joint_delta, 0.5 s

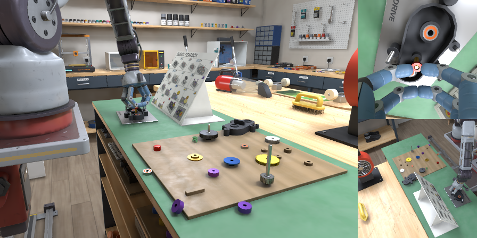R joints -57 50 97 -16 44 48, 558 437 48, 7 -23 -97, 93 36 -2, 10, tips 18 -13 131, 18 13 131, -18 6 130, -18 -6 130. Torso joints 520. Base. Camera 288 -566 289, 39 88 -27, 91 -41 0

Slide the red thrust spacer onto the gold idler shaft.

R500522496495484507490t500504498i500493497m500497498r500503498 B500500500
